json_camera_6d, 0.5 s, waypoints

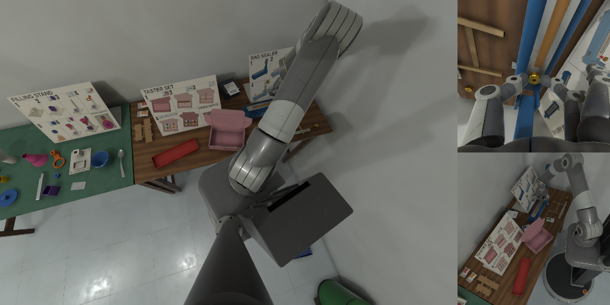R 342 -352 1004, 19 26 95, -49 -81 32, 20, tips 0 -22 175, 30 104 172, 0 21 177, -30 107 171. Camera 912, 0 -36 -93
{"arm": {"position": [0.342, -0.352, 1.004], "rotation": [-0.851, 0.525, 0.022, -0.491, -0.810, 0.319], "gripper": 0.020, "thumb": [0.000, -0.022, 0.175], "index": [0.030, 0.104, 0.172], "middle": [0.000, 0.021, 0.177], "ring": [-0.030, 0.107, 0.171]}}

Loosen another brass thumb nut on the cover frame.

{"arm": {"position": [0.342, -0.352, 1.004], "rotation": [-0.727, 0.685, -0.044, -0.669, -0.693, 0.270], "gripper": 0.024, "thumb": [0.000, -0.024, 0.175], "index": [0.030, 0.105, 0.171], "middle": [0.000, 0.024, 0.178], "ring": [-0.030, 0.108, 0.170]}}
